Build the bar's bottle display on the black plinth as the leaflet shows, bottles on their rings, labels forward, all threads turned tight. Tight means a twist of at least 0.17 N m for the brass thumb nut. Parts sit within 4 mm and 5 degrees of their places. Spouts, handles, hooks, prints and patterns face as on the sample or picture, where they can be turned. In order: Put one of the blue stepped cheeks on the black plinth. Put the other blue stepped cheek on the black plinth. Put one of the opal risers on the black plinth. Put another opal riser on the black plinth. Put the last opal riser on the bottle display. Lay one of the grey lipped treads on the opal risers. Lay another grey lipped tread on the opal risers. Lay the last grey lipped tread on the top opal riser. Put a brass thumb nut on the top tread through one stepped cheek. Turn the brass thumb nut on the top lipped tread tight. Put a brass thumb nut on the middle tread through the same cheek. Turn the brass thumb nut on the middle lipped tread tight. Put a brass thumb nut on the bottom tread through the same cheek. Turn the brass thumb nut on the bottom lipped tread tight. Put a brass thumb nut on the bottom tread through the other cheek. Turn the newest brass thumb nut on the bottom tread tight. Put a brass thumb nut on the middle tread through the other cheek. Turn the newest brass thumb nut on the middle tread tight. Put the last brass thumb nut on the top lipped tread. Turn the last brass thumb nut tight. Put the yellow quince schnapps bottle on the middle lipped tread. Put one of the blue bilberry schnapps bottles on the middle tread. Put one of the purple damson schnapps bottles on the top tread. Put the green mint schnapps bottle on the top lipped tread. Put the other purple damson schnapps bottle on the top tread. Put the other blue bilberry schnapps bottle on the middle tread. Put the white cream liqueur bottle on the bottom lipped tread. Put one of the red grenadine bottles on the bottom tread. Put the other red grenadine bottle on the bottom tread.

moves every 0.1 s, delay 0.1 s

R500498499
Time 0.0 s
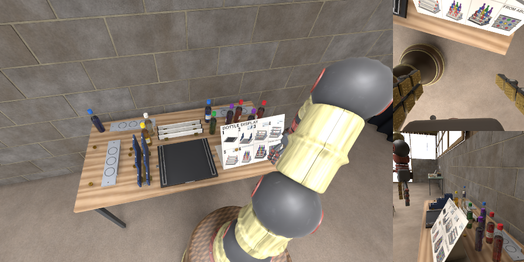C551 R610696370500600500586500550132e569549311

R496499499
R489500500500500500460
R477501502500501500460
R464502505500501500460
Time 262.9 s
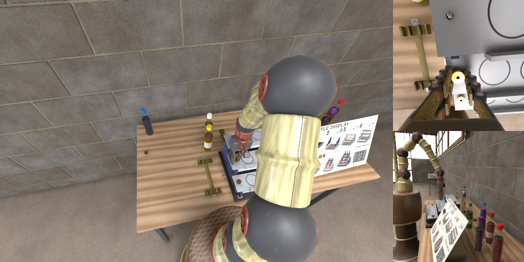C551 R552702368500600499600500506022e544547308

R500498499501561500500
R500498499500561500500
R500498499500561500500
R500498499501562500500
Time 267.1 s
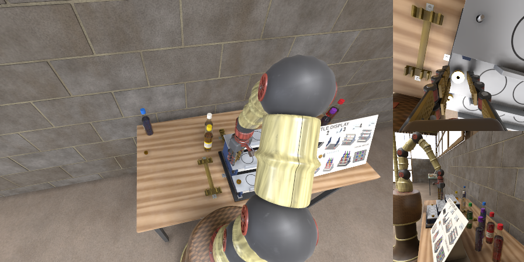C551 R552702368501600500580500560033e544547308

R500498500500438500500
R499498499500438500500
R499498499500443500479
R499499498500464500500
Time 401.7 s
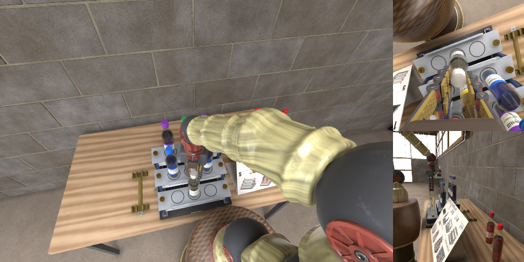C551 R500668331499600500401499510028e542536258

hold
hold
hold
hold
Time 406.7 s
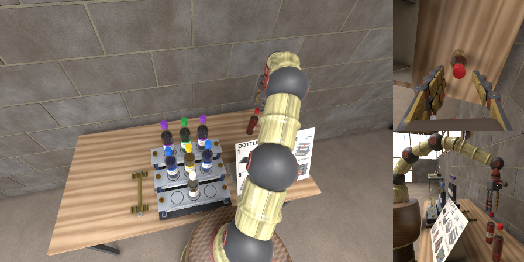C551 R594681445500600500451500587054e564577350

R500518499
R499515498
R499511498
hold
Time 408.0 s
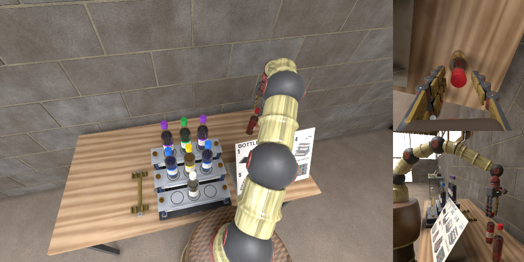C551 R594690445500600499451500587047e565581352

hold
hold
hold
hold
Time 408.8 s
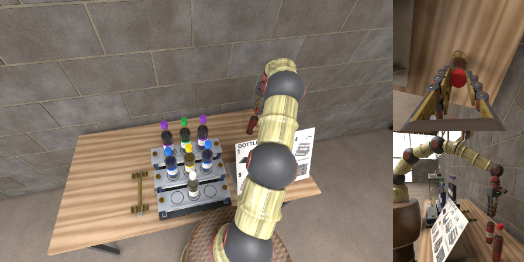C551 R594690445500600499451500587027e565581352

hold
R499491498
R499483498
R499466499
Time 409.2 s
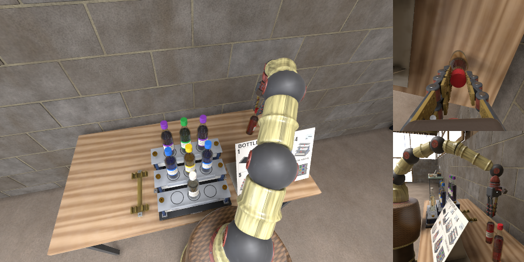C551 R594690445500600499451501587027e565581351

R498452497
R496439494
R493434491501501500500
R490433489
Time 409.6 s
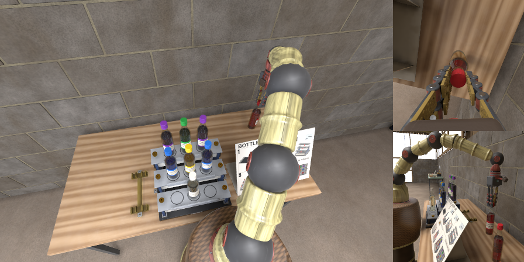C551 R593670444500600499451501587027e563574347

R487435486500502500500
R484437483500503499500
R480440479501503499500
R476442475501504500500
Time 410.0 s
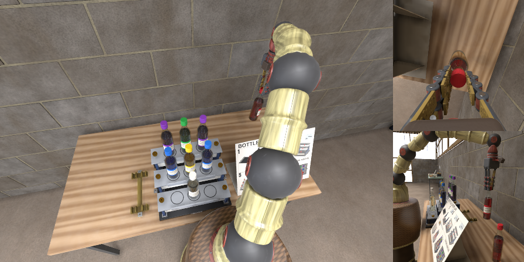C551 R587644438500600499454501589027e559562339

R473444471500505501500
R471448468500506500500
R468452466500507500500
R465456463500508500500
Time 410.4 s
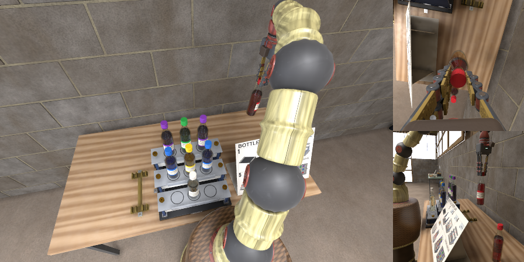C551 R576623426501600500461500592027e552549325

R464460462500509501500
R462464460500510501500
R461467458500510500500
R459471456499511500500
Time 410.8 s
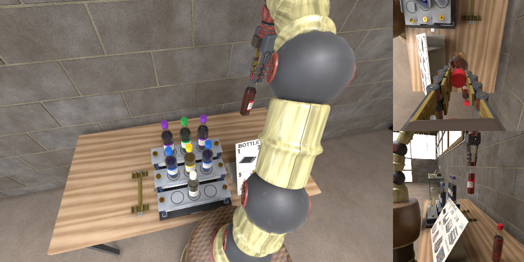C551 R561607411500600500474500597027e545539308

R458474456499512501500
R457477456500513501500
R457479455500513501500
R457481453499513501500
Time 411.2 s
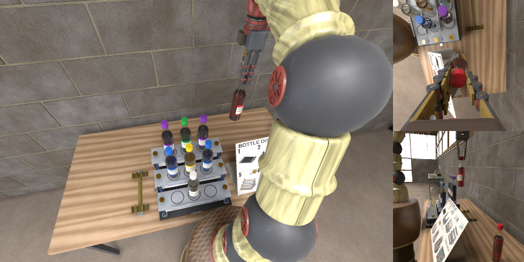C551 R542597390500600500494500600027e538531285

R457482454499514501500
R456483455500514500500
R456484454500513500500
R456484453500513501500
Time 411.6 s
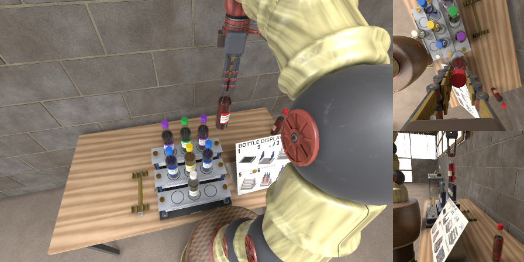C551 R526591374501600500511499599027e537530272

R457484454499513502500
R458485456499512501500
R460488458499511501500
R463494461500509501500
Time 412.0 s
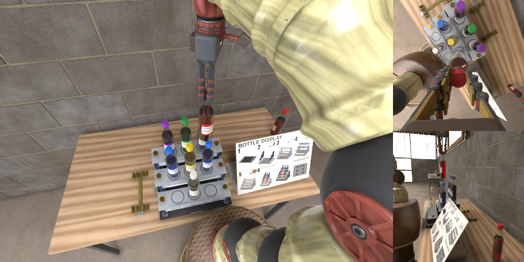C551 R508586355501600500529499596027e540530258

R466502463500508501500
R469512467499507501500
R472522470499506502500
R475532474499505501500
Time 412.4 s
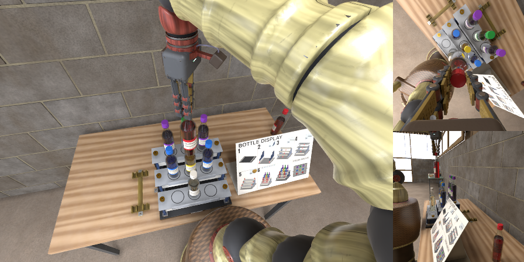C551 R494589341501600500540499592027e547531251

R478540476499505501500
R481549479
R484555482499503500500
R488558486
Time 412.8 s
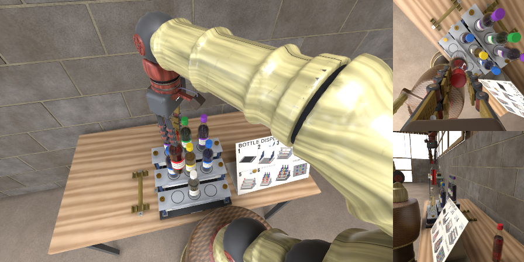C551 R485609331500600501545499589027e551533250

R491560490499501500500
R494561492499501501500
R496560493
R497559495499501500500
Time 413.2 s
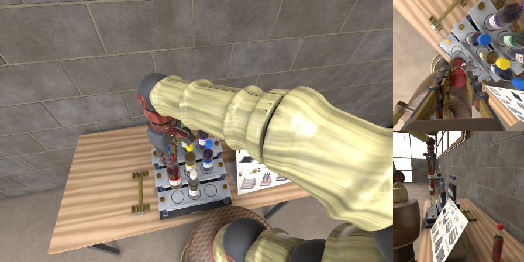C551 R481635327500600501547500588027e551534253

R498556497
R500548498
R501537498
R501524499
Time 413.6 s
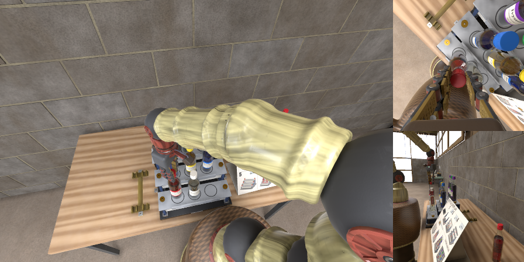C551 R480658325500600500548500588027e544535260

R501514499
R501505500
R502500499
hold
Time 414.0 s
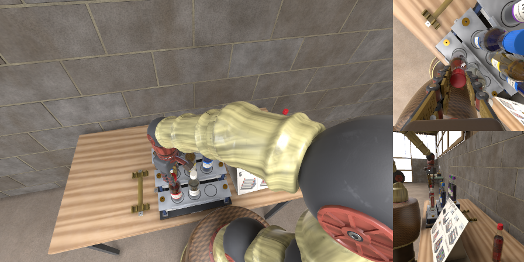C551 R480664325500600500548500588027e541535264

hold
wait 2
R502498501
R503498501
hold
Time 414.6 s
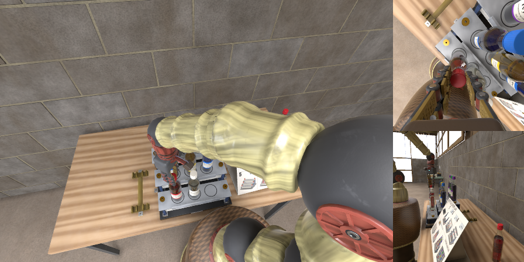C551 R480664326500600500547500588027e540535264

R502497500
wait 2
R501499500
R501502501
R501504501
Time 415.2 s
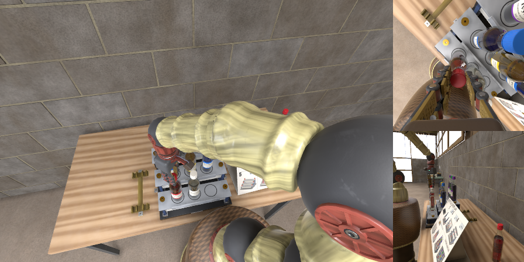C551 R480665326500600500547500588027e540535264

R501504501
R501503500
R502502500
R502500499
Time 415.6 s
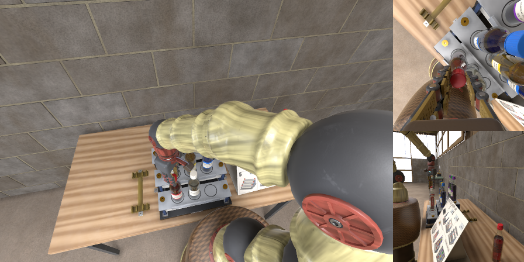C551 R480668326500600500547500588027e539536266

hold
hold
R501500500500500500520
R502502499
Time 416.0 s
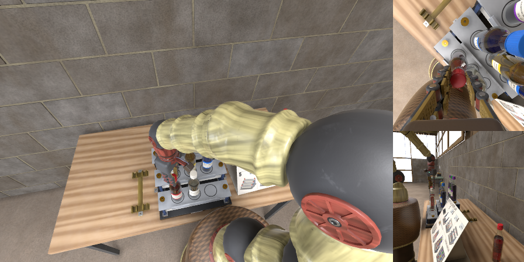C551 R480668326500600500547500588027e538536266

R502502499
hold
hold
hold
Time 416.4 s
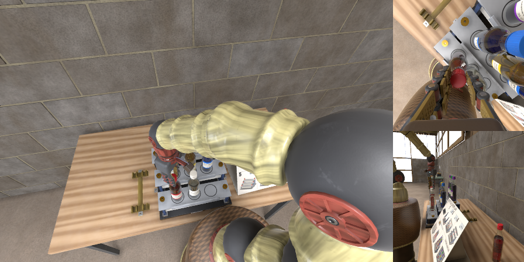C551 R480668326500600500548500588032e538536267

hold
hold
hold
R501494500
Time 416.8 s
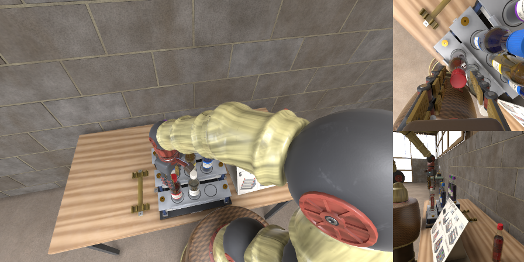C551 R480669326500600500548500588047e538536266

R501487500
R503479500
R506472501500501500507
R517472505500502500500
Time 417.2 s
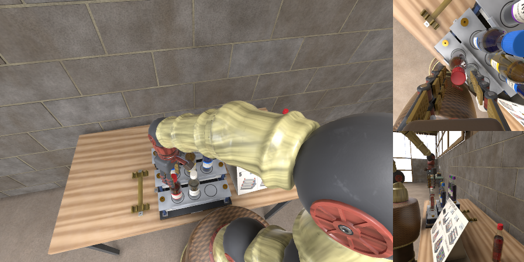C551 R480664326500600500547500588047e541535264

R532477510500504500500
R547485515500507500500
R557490521500510499500
R561495526500512499500
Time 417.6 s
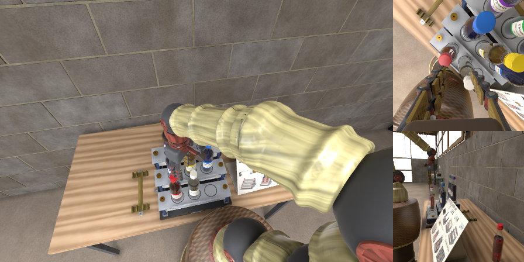C551 R492655330499600500553501585051e546535256

R561499528500513498500
R560502531500514498500
R559503533501514498500
R558504535501515498500
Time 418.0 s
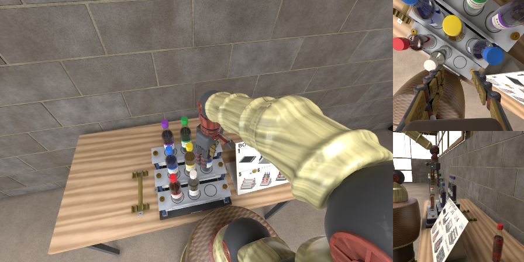C551 R516654343499600499567502574054e541535255

R557505535501516498500
R556506537501517498500
R554506539501518498500
R553507541500518498500
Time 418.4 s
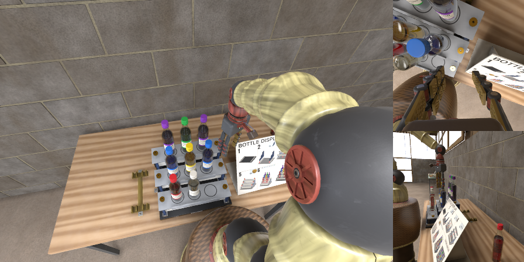C551 R539656358499600499582502557054e538534268

R552507542500518498500
R551508542501518498500
R550508543501519499500
R549508543501519499500
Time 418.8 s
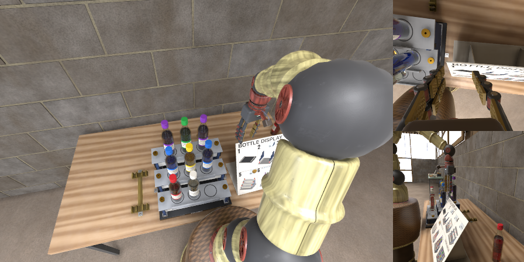C551 R561659375499600499594501533054e542536287

R549508544501518498500
R548509544501518498500
R547509544501518499500
R547509544502517499500
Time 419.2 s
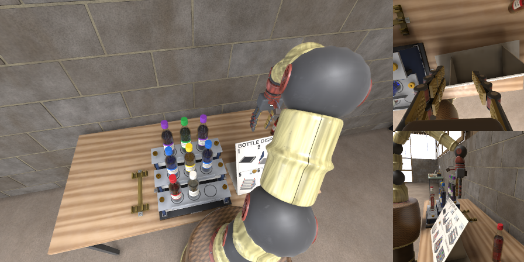C551 R581663394499600499600501507054e551543307

R547509544501517498500
R547510544501516498500
R547510544501515499500
R548511543502515499500
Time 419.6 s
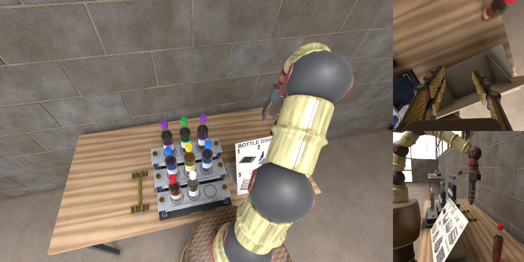C551 R600667412500600499598500482054e563554325

R548511543502514499500
R547512541501513499500
R546513540501511499500
R542514534501509499500
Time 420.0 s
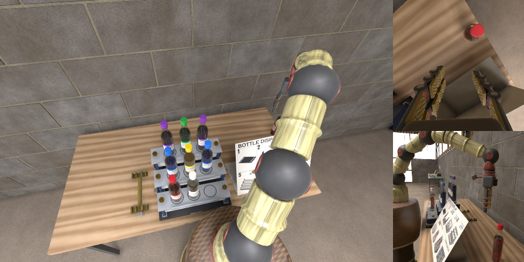C551 R620672431499600499593500463054e575572341

R535514527501507499500
R524512518
R513509510502502499500
R505505504
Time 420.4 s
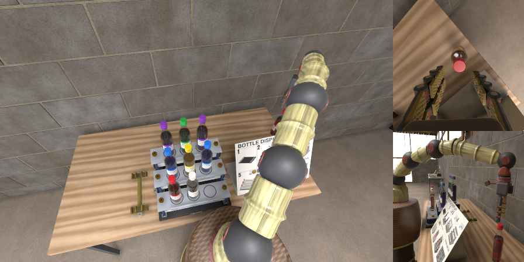C551 R635679442499600499589500454054e584591351

hold
hold
hold
hold
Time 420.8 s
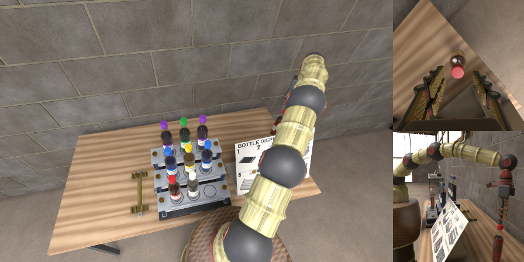C551 R637680444500600500588500453054e586594353

hold
R498498497
hold
hold
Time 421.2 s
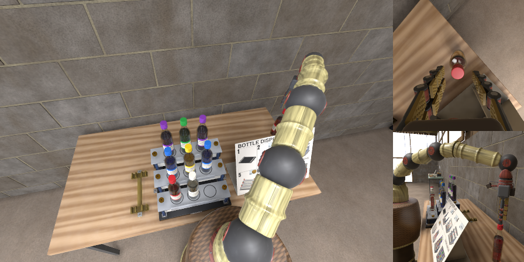C551 R636680444500600500588500453054e585593352

R499498498
hold
hold
R498504498
R498511499499501500500
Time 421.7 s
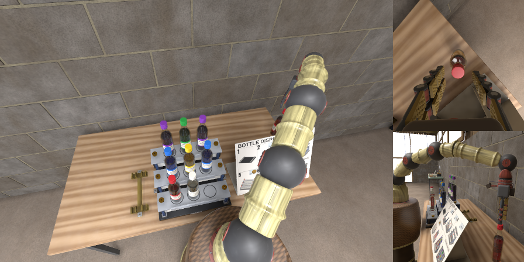C551 R636680444500600500588500453054e585593352

R498517499
R499518499
R500515498
R500509497
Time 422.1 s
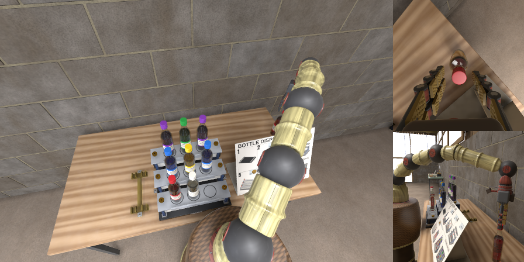C551 R636688444500600499588500452054e586597354

R499504497
R499500498
hold
R499498498500500500462
R499498498
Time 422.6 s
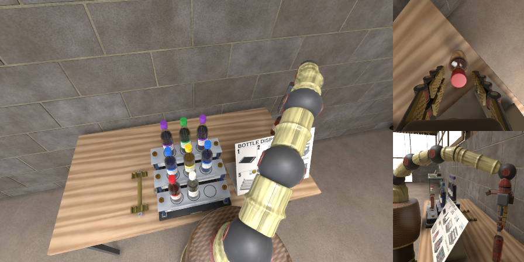C551 R636691444500600499588500452054e586598354

hold
hold
hold
hold
hold
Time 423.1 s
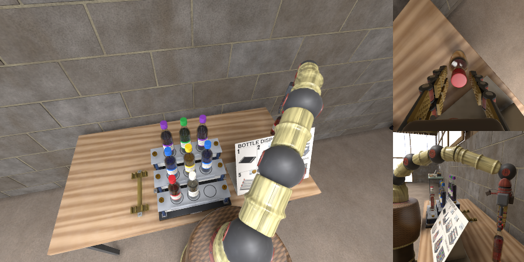C551 R636690444500600499588500452039e586598354

hold
hold
hold
hold
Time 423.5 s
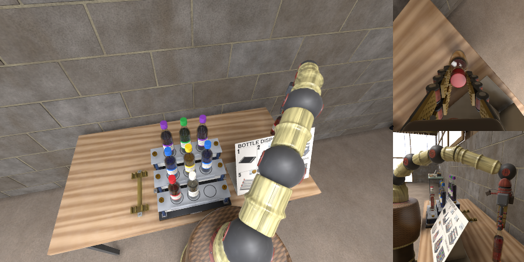C551 R636690444500600499588500452027e586598354

hold
hold
hold
R500491498
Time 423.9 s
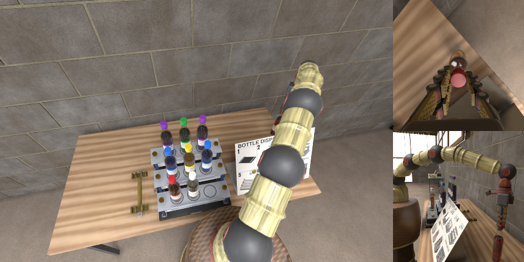C551 R636690444500600499588500452027e586598354

R499482498
R499464498
R497448496501499500500
R495434493
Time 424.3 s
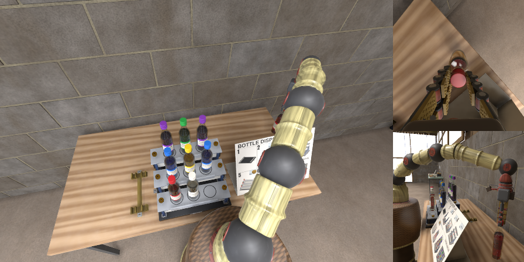C551 R635682443500600498588500452027e585595352

R492431490501498499500
R488432488501496499500
R484435485500495500500
R480438480500494500500
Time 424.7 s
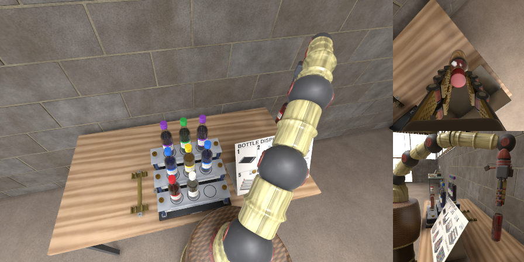C551 R632655440500600499590500456027e582582348

R476442476500493500500
R472446472500491500500
R468451469500488500500
R464457466500485500500
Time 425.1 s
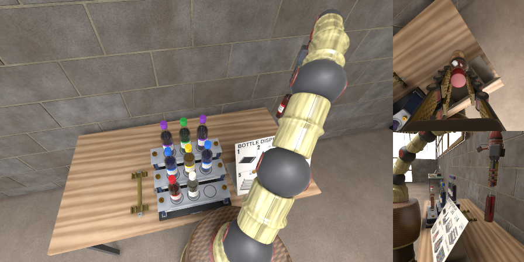C551 R621633430500600499594499467027e574565338

R461461463500483500500
R459466460500480501500
R457471458500478501500
R455477457499476500500
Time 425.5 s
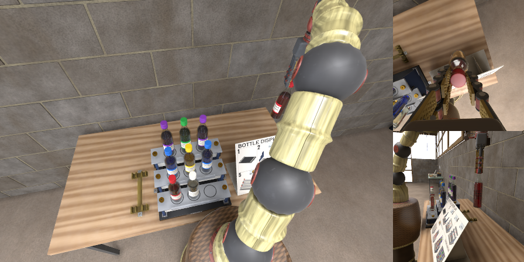C551 R605618415500600500600500493027e563548321

R454481456499475500500
R454485456499474501500
R454489456499473501500
R454492455499472501500
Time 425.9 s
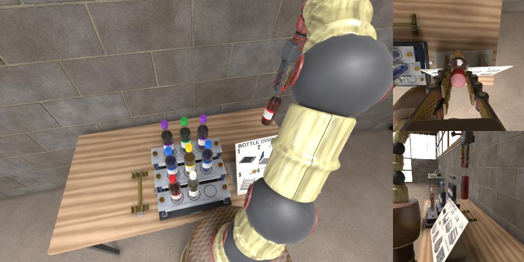C551 R587612397500600500596500529027e551537301

R453495455499472501500
R454497456500473501500
R454499456500473500500
R453502455499473500500
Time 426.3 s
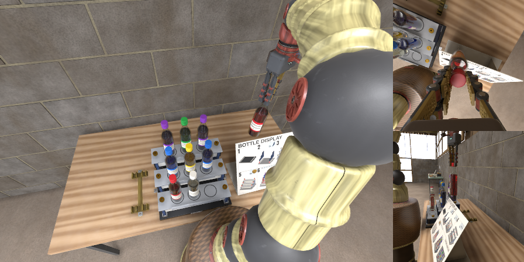C551 R568611379500600500577499564027e541531280

R453505455499474501500
R454509456499475501500
R455513457499476501500
R455519458499478501500
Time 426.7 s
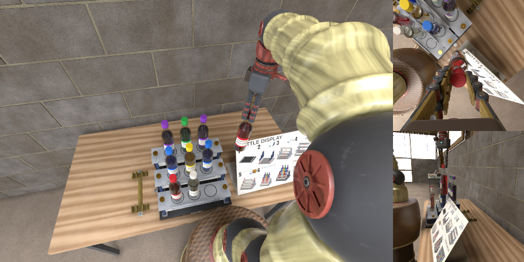C551 R549615361501600500548499588027e536531260

R457524460499481501500
R462530463499484501500
R467535467499487501500
R472541473499490501500
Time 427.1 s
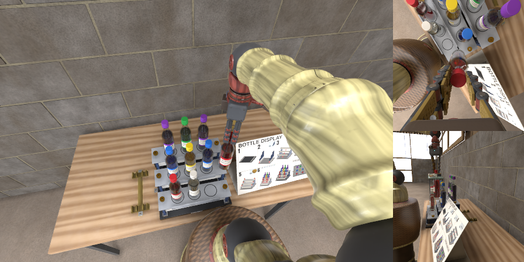C551 R531627345501600500523499597027e539534245

R476546478499492501500
R482550483499494501500
R487552486499496501500
R493547491
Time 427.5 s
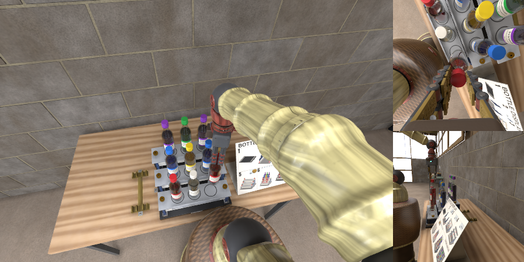C551 R521650336500600501512499599027e543536244

R497538495499499500500
R499525498499499500500
R500515498
R501505498
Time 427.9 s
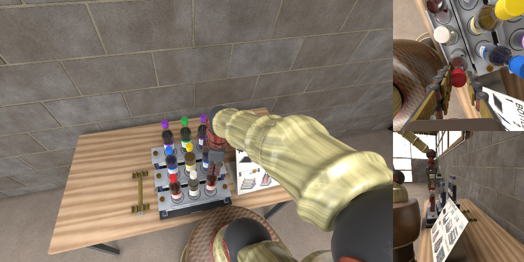C551 R520663334500600500511500599027e542536249

hold
hold
R501498500
hold
